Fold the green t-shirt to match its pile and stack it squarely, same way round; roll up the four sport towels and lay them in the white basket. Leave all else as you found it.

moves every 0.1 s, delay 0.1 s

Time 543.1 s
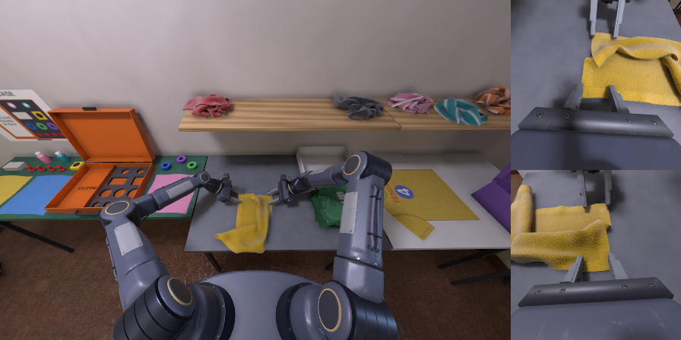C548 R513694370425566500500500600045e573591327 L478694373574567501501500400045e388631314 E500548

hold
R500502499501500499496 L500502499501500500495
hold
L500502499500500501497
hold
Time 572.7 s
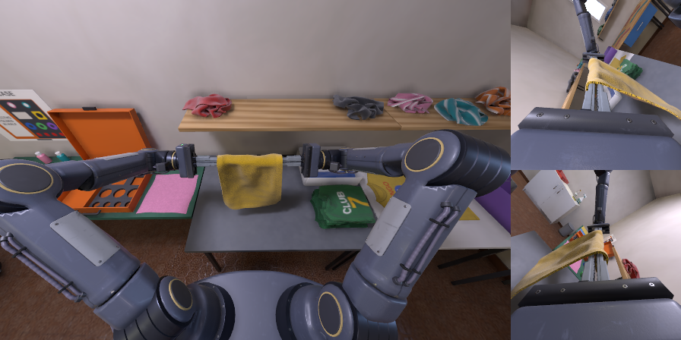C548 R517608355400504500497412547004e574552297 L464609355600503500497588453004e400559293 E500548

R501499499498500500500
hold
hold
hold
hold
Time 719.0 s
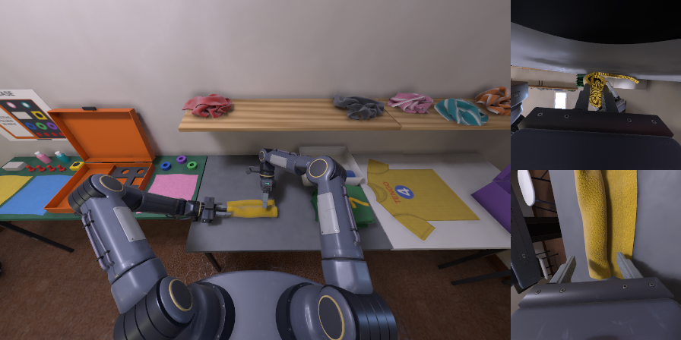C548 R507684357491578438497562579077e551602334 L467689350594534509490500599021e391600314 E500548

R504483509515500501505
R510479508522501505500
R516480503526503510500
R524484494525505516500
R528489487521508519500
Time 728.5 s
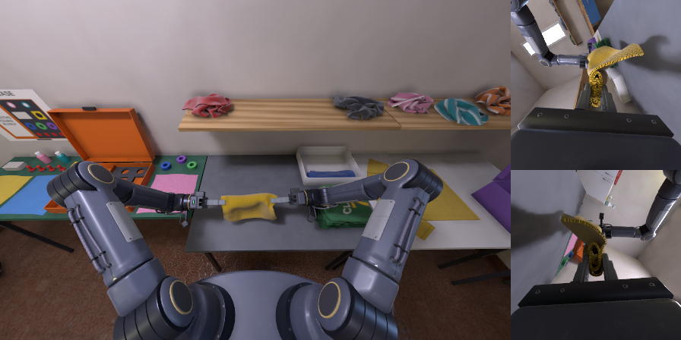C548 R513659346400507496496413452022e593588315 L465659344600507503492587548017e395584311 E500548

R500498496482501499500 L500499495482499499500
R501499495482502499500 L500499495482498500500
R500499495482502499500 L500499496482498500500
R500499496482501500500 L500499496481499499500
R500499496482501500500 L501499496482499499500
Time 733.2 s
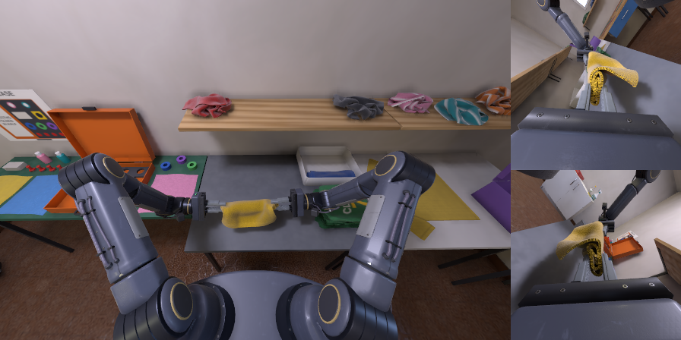C548 R513661342401510497489410542021e586583317 L466661341599511503492590457017e402580314 E500548

R500501502518498500500 L500500502518502501500
R500501501518498500500 L500501502518502502500
R501501501518497499500 L500501502518503503500
R500501501518497499500 L500501501517503503500
R500501502517497499500 L500501501517503503500
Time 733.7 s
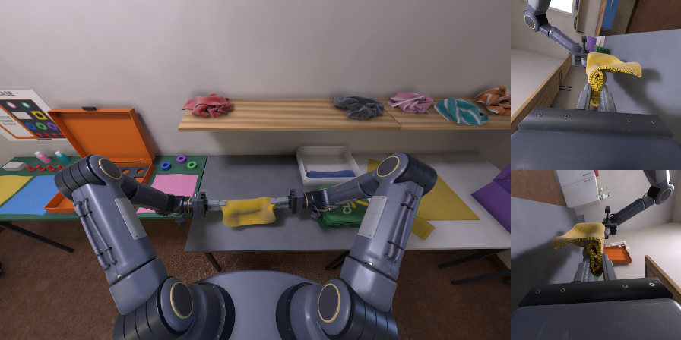C548 R513662344401513496487401506021e588583316 L466662342599513503487599492017e400581313 E500548

R500502502517497498500 L499502501517503503500
R501503501518498498500 L499502502518503503500
R501502501518498499500 L500502501518503503500
R500502501517497499500 L500502501517502503500
R500503501517497498500 L500503501517502503500
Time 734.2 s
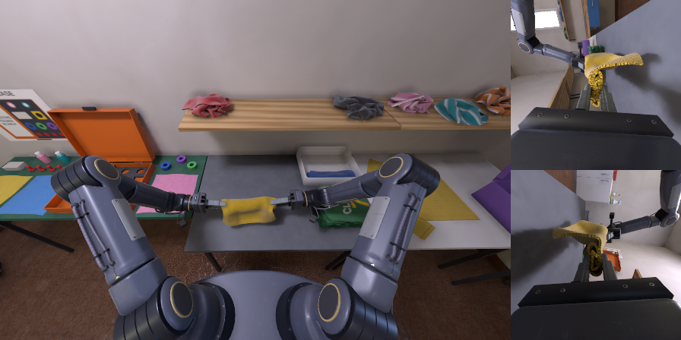C548 R513663345402517496485405473021e589584316 L465663343598518502482595525017e399581312 E500548

R500502501517497498500 L500503501517503503500
R500501500515498499500 L500502500514503502500
R500501500510499500500 L500501500510502501500
R501501500505499500500
hold
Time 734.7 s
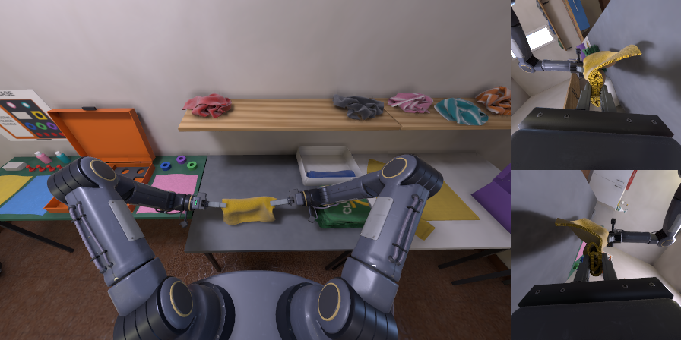C548 R513664346402520496484415450021e590584315 L465664344598521503481585548017e398581311 E500548

R500499499
hold
L500499499501500500500
hold
hold
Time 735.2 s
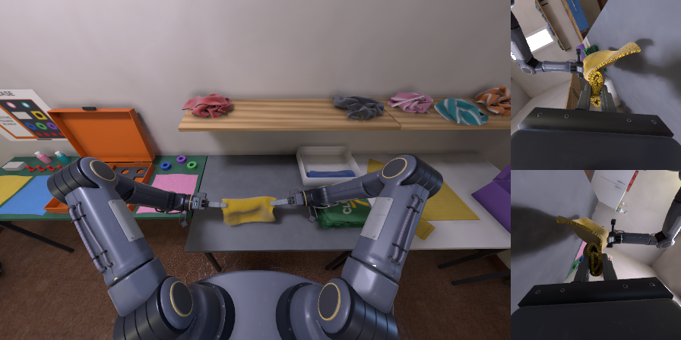C548 R513664346402521496484415449021e590584315 L465664344598521503481585549017e398581311 E500548

hold
hold
hold
hold
hold
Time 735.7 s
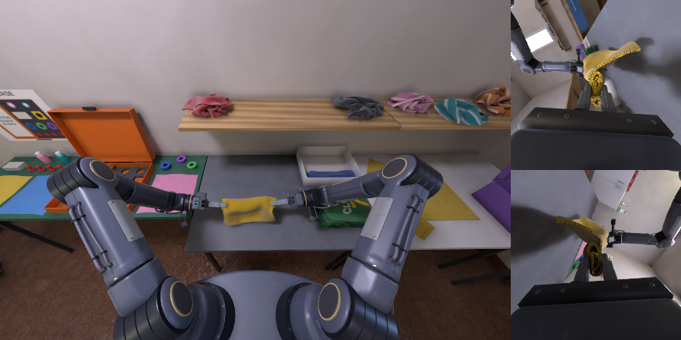C548 R513664346402521496484415449021e590584315 L465664344598521503481585549017e398581311 E500548

hold
hold
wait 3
R500501495501500499500 L500501495501500501500
R501507477504500498500e509500494 L500507477504500503500
R502514459508499496500e514500490 L501514459508501505500e487499489
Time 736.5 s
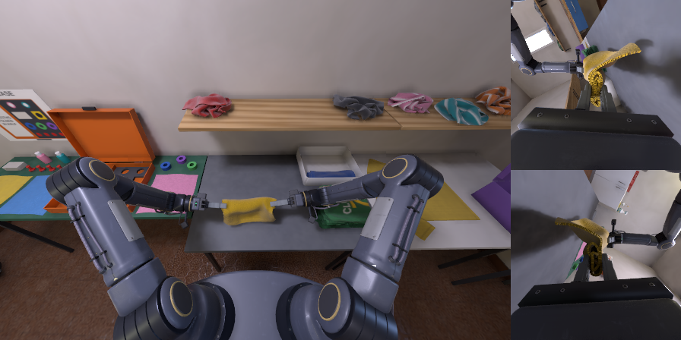C548 R513666342403522497483417448021e592584314 L465666340597522504479583551017e397580310 E500548

R503523454510498492500e512500491 L501523454510502509500
R502530459509497488500 L501531459509503513500
R502532469507497486500 L501533469506503515500
R502532475505497484500 L500532475504502516500
R502526483502499485500 L500526483500501515500
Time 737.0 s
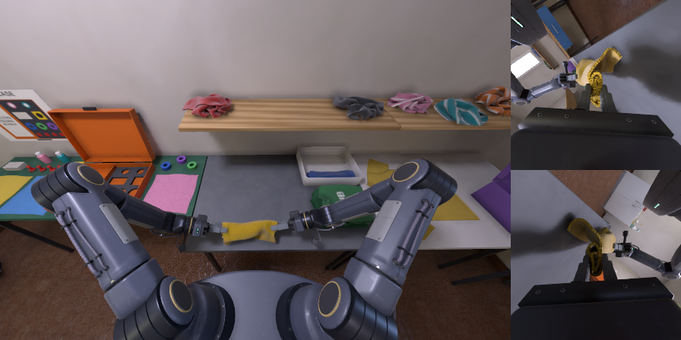C548 R514682323410543497469430435021e595584312 L466682321590543504464569563017e393581308 E500548

R501518490499501488500 L500518490497499512500
R501510495498502493500 L500510496498499507500
hold
R500500500500500499500 L499500499500500501500
hold
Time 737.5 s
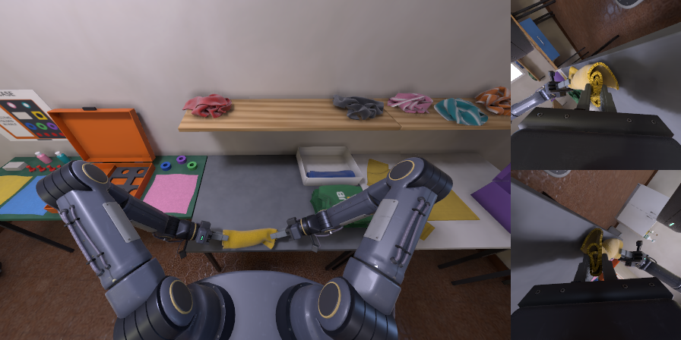C548 R514687320415553497460433437021e593584313 L466687319585553504456566561017e394581309 E500548

L500499499
R501498499 L500498500
R501491500503498501500 L501491500502501499500
R500483501506497503500 L500482501505503498500
R500475503509495505500 L500475503509505496500
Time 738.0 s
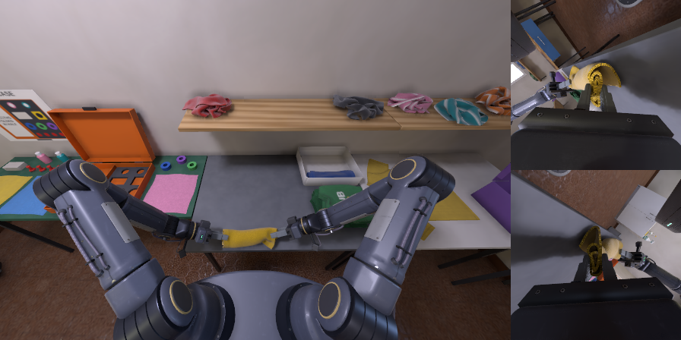C548 R514684321415552497462435434021e593582312 L466684319585552504457565562017e395580308 E500548

R500470505511493506500 L500470505511507495500
R500471508513492506500 L500471508513507495500
R500475510515492506500 L500474511515507495500
R500477514516493506500 L499477515516508496500
R499479517515493506500 L499479518517508496500
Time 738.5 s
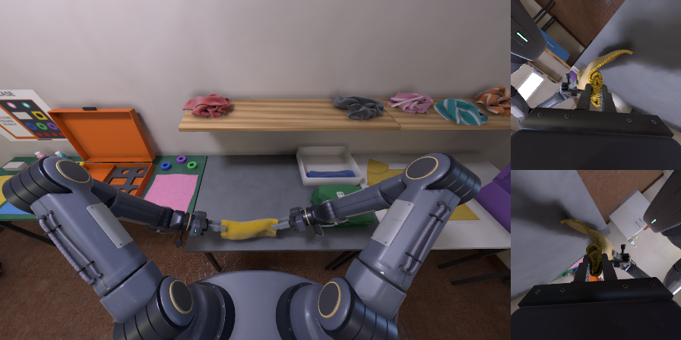C548 R514670325410544497478449417021e594574306 L466670324590544504471551581017e395571302 E500548

R499484520515493505500 L500484519516507496500
R499489522516493505500 L499489521516507496500
R499494523515494504500 L499494523515507498500
R499498525514494502500 L499498525514506499500
R499499529514494501500 L499500528514505500500
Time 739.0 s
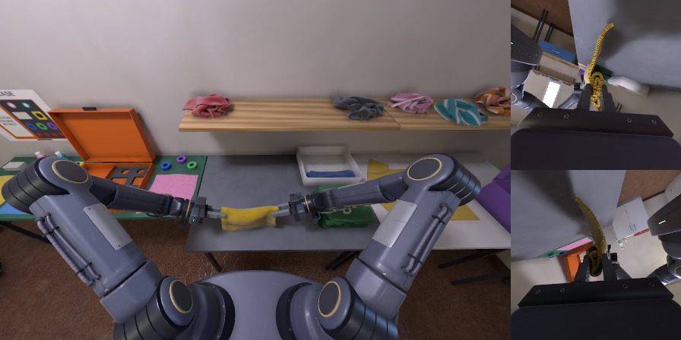C548 R514664337407537497493474404021e595575306 L465664336592538503486526595017e395571301 E500548

R499500531513495501500 L498501531514505500500
R499501533513495501500 L498501534513505501500
R499502534513495501500 L498502535513505501500
R499502529511496500500 L499502529511504500500
R499502522508498500500 L499501521508503500500
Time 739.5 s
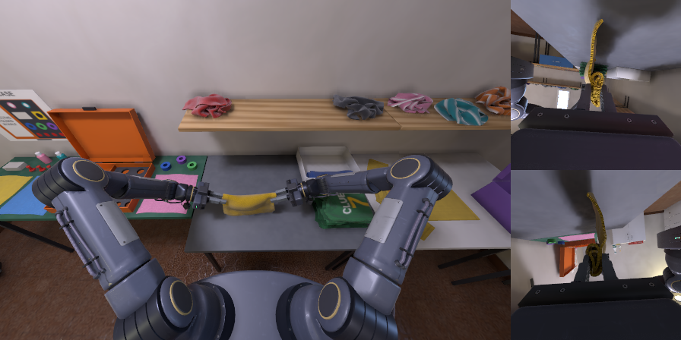C548 R513665356407537496504499400020e591583314 L464665355593537504496501600017e396579309 E500548

R499500511505499500500 L499500510
L500500503502500500500
hold
hold
hold
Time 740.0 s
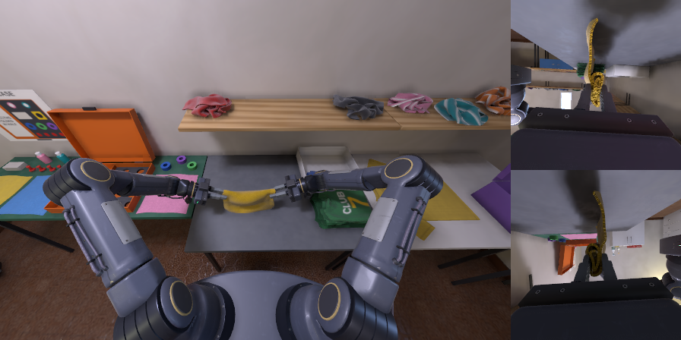C548 R513665359407538497505504400020e591584315 L464665358593537504497497600017e396581310 E500548

hold
hold
hold
hold
R500495503502499500500 L500494502502501500500
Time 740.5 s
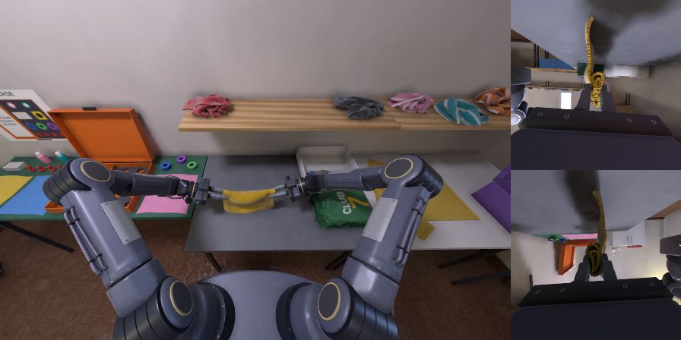C548 R513665359407538497505504400020e591584315 L464666358593537504497497600017e396581310 E500548

R500490506503499500500 L500489505504502501500
R500487508504498501500 L500487507505502501500
R500487507504498501500 L500487507505502500500
R499488507504498500500 L499487506504502500500
R499489507504499500500 L499488505504502500500
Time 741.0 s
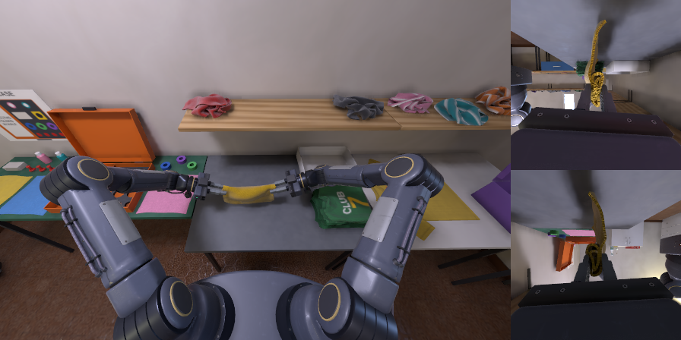C548 R513660363407537496508509401020e590583315 L464660361593538504500490599017e397579309 E500548

R500493504 L500493503
R500497501501500500500
R500499499
hold
hold
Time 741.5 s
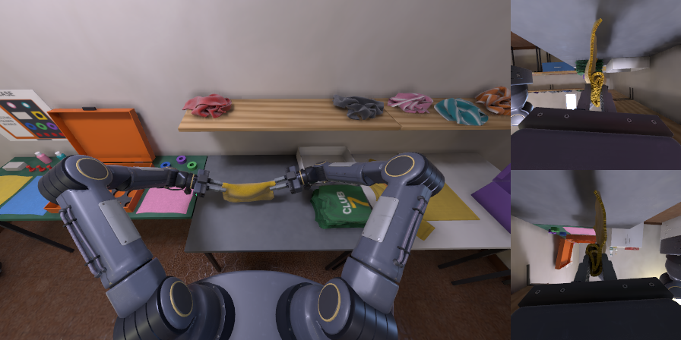C548 R513658365407538497509512401020e589581314 L464658362593537503501487599017e398577309 E500548

hold
hold
hold
hold
hold
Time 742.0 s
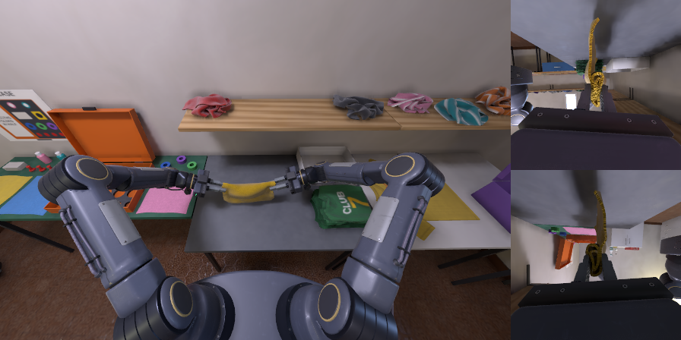C548 R513658365407538497509512401020e589581314 L464658362593537503501487599017e398577309 E500548

hold
hold
hold
hold
hold
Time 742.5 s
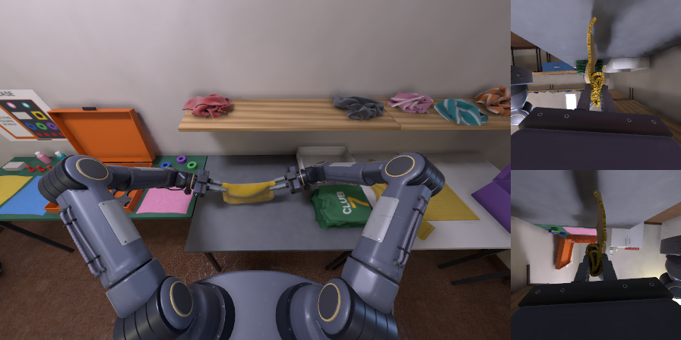C548 R513658365407538497509512401020e589581314 L464658362593537503501488599017e398577309 E500548

hold
hold
hold
hold
hold
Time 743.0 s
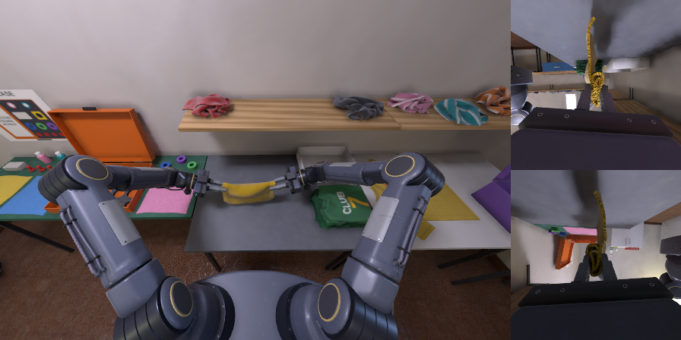C548 R513658365407538497509512401020e589581314 L464658362593537503501488599017e398577309 E500548

hold
hold
hold
hold
R501509476500500499500 L501509476500500501500
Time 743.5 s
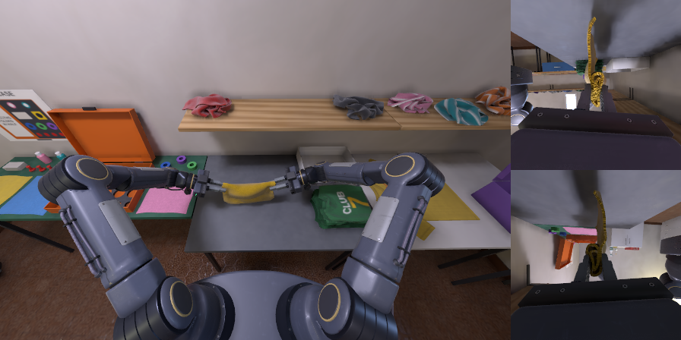C548 R513658365407538497509512401020e589581314 L464658362593537503501488599017e398577309 E500548

R503520452500500498500 L502520454499500502500
R504528443499500497500 L502528445499499503500
R503534446498501496500 L502535446498499504500
R502538451497501495500 L502539451497499505500
R502537457496501495500e514519499 L502537458496499505500
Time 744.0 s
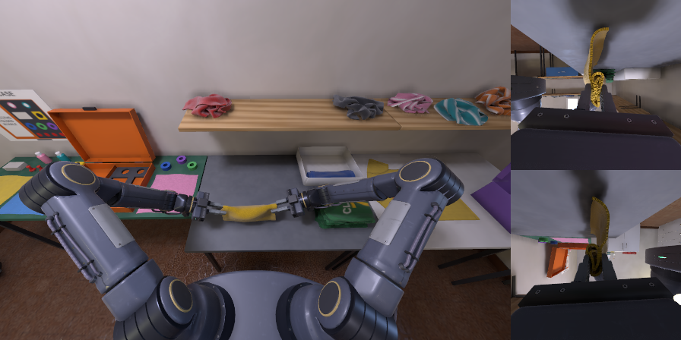C548 R514674338410543497508509401020e597583310 L465674336590543504500491600017e391579305 E500548

R502533467496502495500 L500533467495498505500
R502528476496502495500 L500528475495498505500
R502521484496502496500 L500521484496498504500
R501513490497502497500 L500513491497498503500
R501507495498501498500 L500507494497499502500
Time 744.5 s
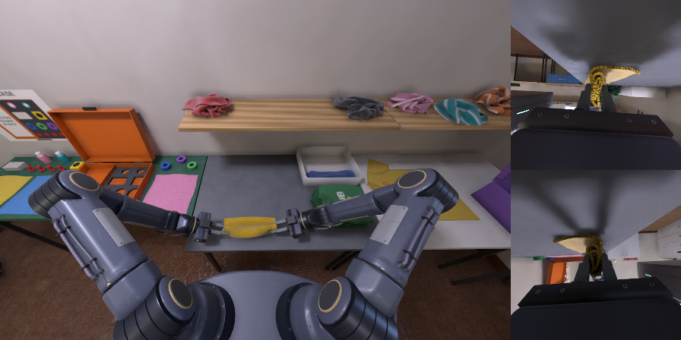C548 R514688326413549497504501400020e601591310 L465688325587550504497498600017e388587306 E500548

hold
hold
hold
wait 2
R500499500497502500500 L500500500497498500500
R500499501493504499500 L500500501493496500500
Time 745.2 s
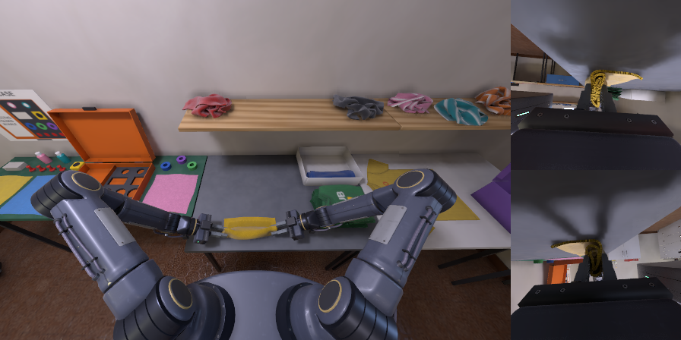C548 R514688326413550496504500400020e601591311 L465688324586550503496500600017e388587306 E500548

R500500501489507499500 L500500502489494500500
R500500501486509499500 L500500502486492500500
R500500502485509499500 L500500502485491500500
R500499503485509499500 L500500502485490500500
R500500502484509499500 L500500502485491500500
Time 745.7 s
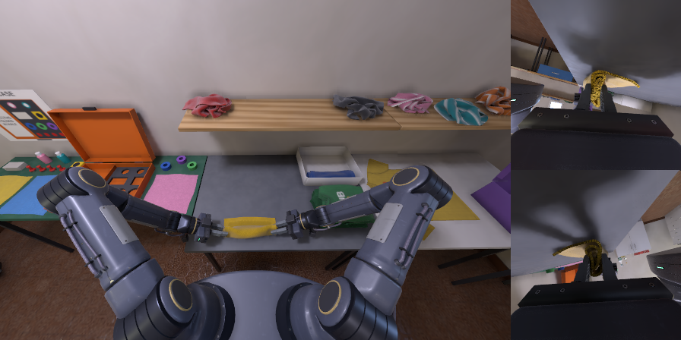C548 R514688327414550497491480402020e598590312 L465688326586550503485520597017e391586309 E500548

R500500502485509499500 L500500502485491500500
R500500502485509498500 L500500503485491500500
R500499502485509498500 L500500502484491500500
R500499502485509499500 L500500502485491500500
R500499503485509499500 L500500502485491500500
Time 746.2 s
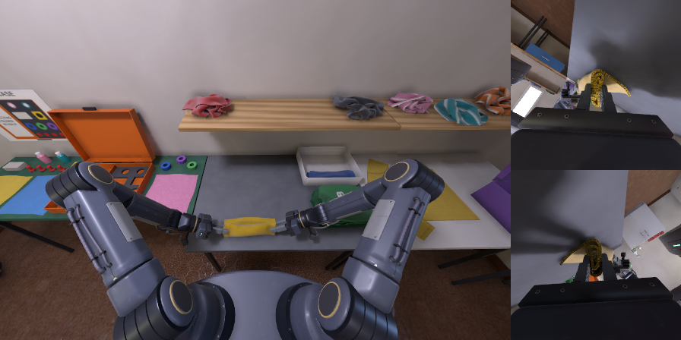C548 R514689329414551497475453415020e593587315 L465689327586551503469547583017e395584311 E500548

R500500503485509499500 L500500502485491500500
R500500503485509499500 L500500503485491500500
R500500502485510499500 L501499503485491500500
R499499502485510499500 L501499502485490500500
R499499502485510499500 L500500502485490500500
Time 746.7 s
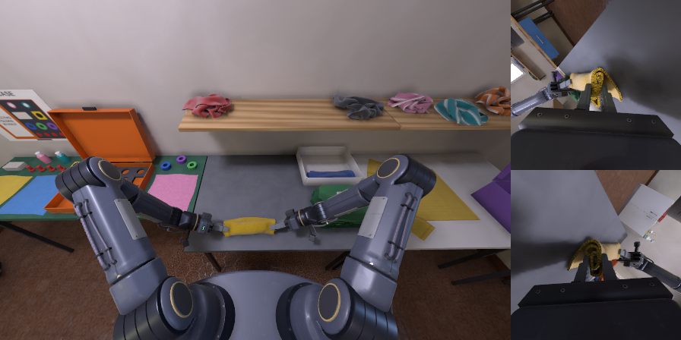C548 R514689331415552497461432437020e589585317 L465689329585552503457567560017e399583314 E500548

R500499503485509499500 L500500502485490499500
R500500503485509499500 L500500503485491499500
R500500503485509498500 L500499503485491500500
R499500502485509498500 L500499503485491500500
R500499502485509499500 L501499502485491500500
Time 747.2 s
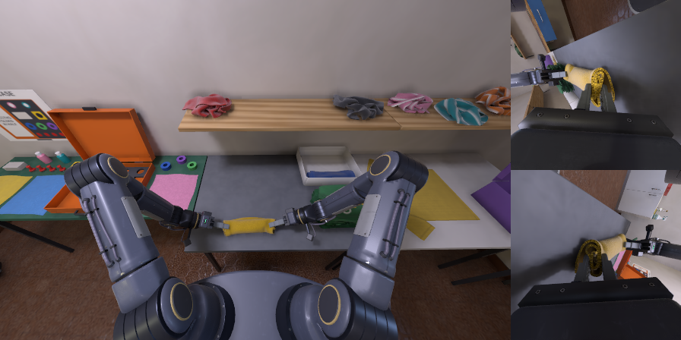C548 R514689333415553497451419467020e584583319 L465689331585553504449581529017e403582316 E500548

R500499502488508500500 L500500502488492500500
R500500501492505499500 L500500501492495500500
R499499500496503499500 L500499500495497500500
R500499500499501500500
L500500499
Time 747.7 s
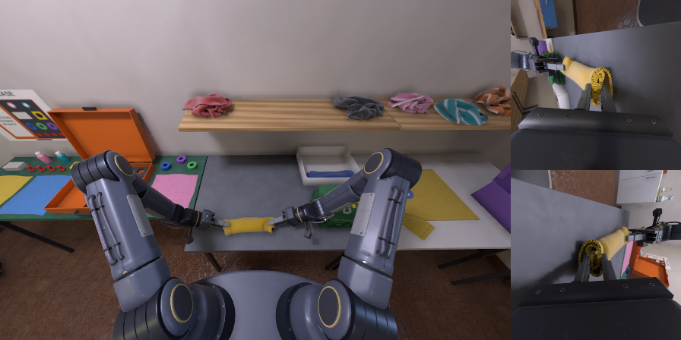C548 R513689334416553497447416490020e581582320 L465689332585553503447584506017e406581317 E500548

hold
hold
L500499499
R500499499498501500500 L500499499499499500500
R500499500495503499500 L500499500496497500500
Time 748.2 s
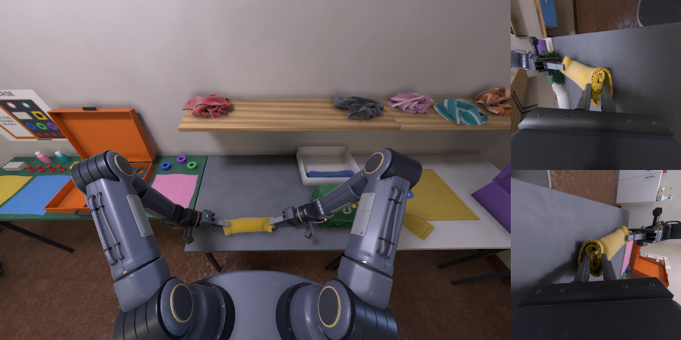C548 R514689334415553497447416491020e581582320 L465689332585553504447584506017e406581317 E500548

R500500501492506499500 L500499501492495500500
R500500502489508499500 L500499502488493501500
R499499503486509498500 L501499503486491501500
R499498503485510498500 L501499504485490501500
R500499503486510498500 L500499503485490500500
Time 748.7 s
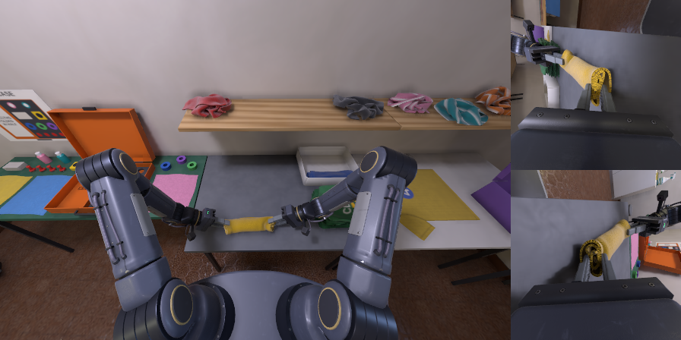C548 R513689335416555497446418517020e577581321 L465689334583555503447582480017e409579318 E500548

R500499503486509498500 L501498503485491500500
R500499504485510498500 L500498503486491501500
R500499504486510498500 L500499503486490501500
R499499503486510498500 L500499503486490501500
R499499503486510498500 L500499503486490501500
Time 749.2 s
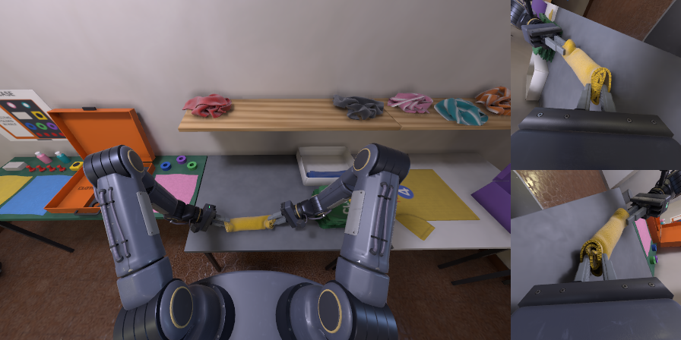C548 R513688338418557497449428548020e572579322 L466688336582557503452572449017e414578320 E500548

R500498503486510498500 L500498504486490501500
R500498504486510498500 L501498504485490501500
R500499504488509498500 L500499503488491500500
R500499502490507499500 L500499502491493500500
R500499501494504499500 L500499501494496500500
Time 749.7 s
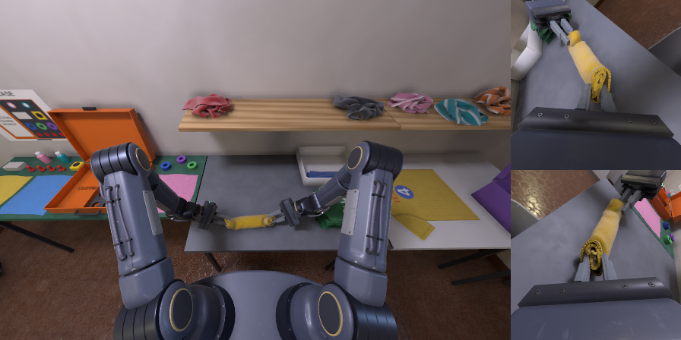C548 R513688340419559497457444571020e568578323 L466688338581558503462556427017e418577321 E500548

L500499500497498500500
hold
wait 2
R500499499500500500513
R500499499500501500516
hold
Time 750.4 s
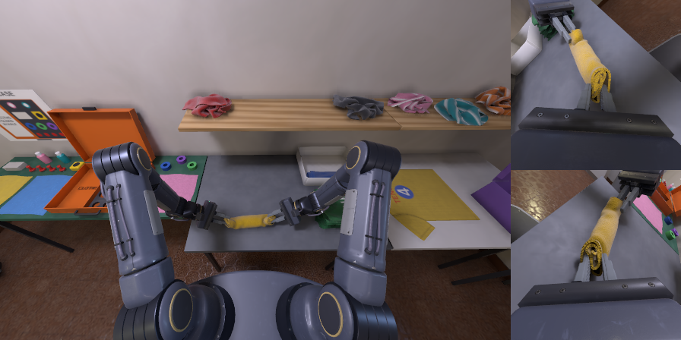C548 R513688340419559497458446573020e567577323 L466688338581558503464554424017e418577321 E500548

hold
hold
hold
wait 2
R504499499
R508498499
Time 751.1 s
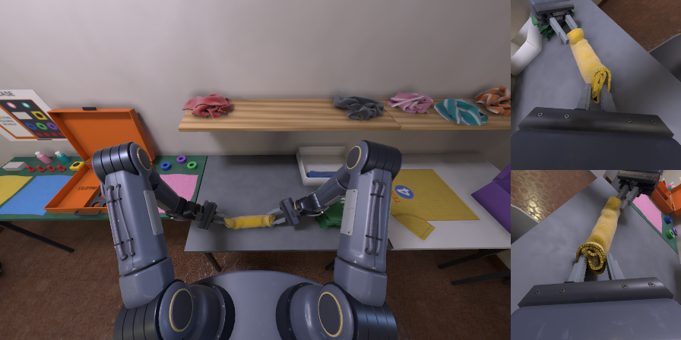C548 R513688340419559498458446573036e568577322 L466688338581558503464555425017e418577321 E500548

R511497500
R513496500
R515495500
R516494499500499500503
R516493500
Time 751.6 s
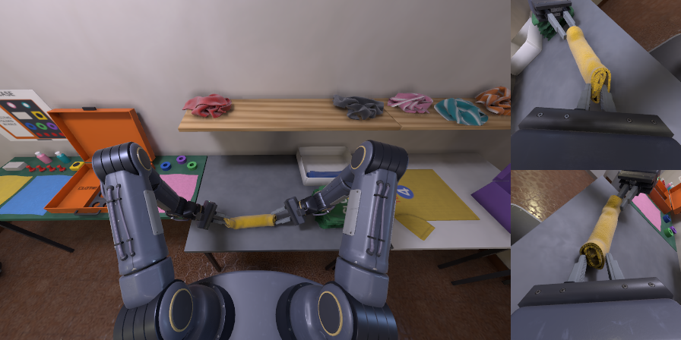C548 R520686340419559498458446573036e570575320 L466688338581558503464555425017e418577321 E500548

R515491500500500500508
R514490500
R510490499
R505494499
hold
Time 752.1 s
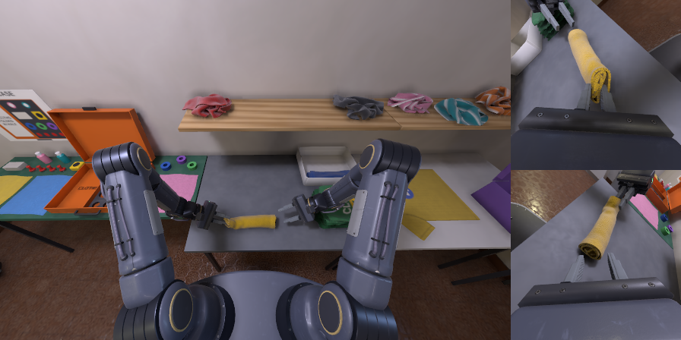C548 R527681340419559497458446573044e572572317 L466688338581558503464555425017e418577321 E500548

R500499499
hold
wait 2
R501499500507494500500
R502499500516487500503
R503499500525481500500
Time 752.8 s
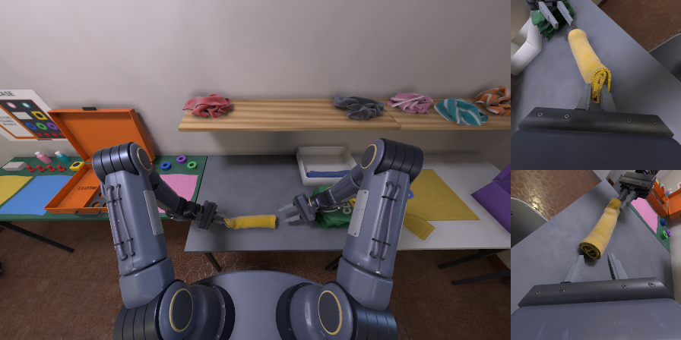C548 R527681341420559496452438562044e573572317 L466688338581558503464555425017e418577321 E500548

R503498500532475500500
R503498500535473500500
R502498500536472500500
R502498499535473500500
R501497499536472500503
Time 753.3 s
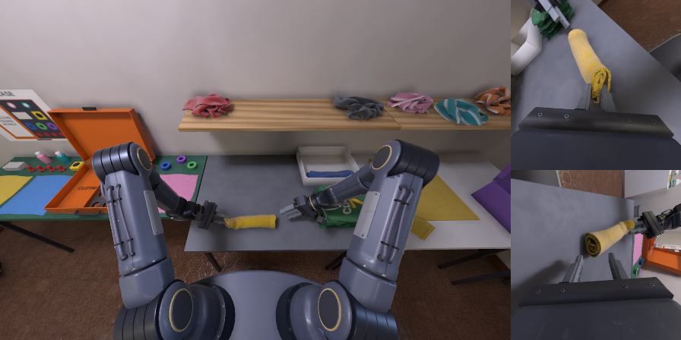C548 R528680341422562496439422487047e579571314 L466688338581558503464555425017e418577321 E500548

R501498500535472500500
R501498500535472500503
R500497499535471501500
R500496499534471501503
R499497499534471501500
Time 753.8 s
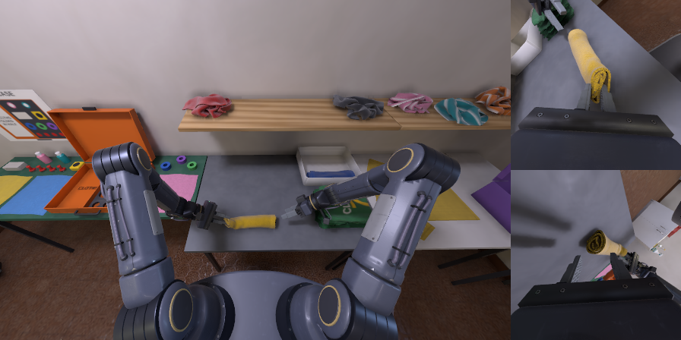C548 R529679341424565496466456417056e585571310 L466688338581558503464555425017e418577321 E500548

R498497499534470501500
R498496499534471501500
R498496499534471500505
R498496498534470500500
R498497499534470500500
